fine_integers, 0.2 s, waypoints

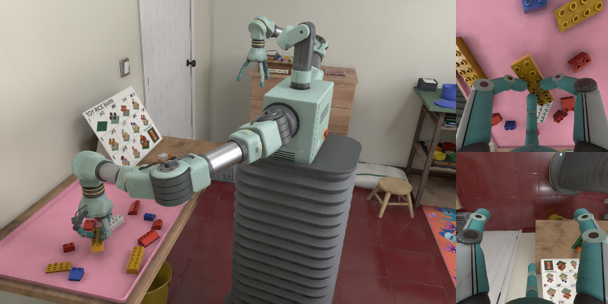R 327 -426 332, 0 -1 -100, 35 94 0, 142, tips 0 -82 147, 71 41 147, -71 41 147. L 458 528 53, 0 0 -100, 78 63 0, 23, tips 0 23 133, 15 -9 132, -15 -9 132. Base. Camera -251 1230 777, 36 -83 -42, -91 -41 3
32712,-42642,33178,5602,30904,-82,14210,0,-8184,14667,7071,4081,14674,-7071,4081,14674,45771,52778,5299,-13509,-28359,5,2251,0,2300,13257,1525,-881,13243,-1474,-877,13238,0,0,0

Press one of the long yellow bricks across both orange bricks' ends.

32711,-42743,33136,5578,30929,-64,14210,0,-8180,14669,7068,4079,14675,-7068,4079,14675,46155,47750,8312,-12562,-28776,10,821,0,1827,13020,832,-479,12821,-876,-572,12905,-54,-55,0
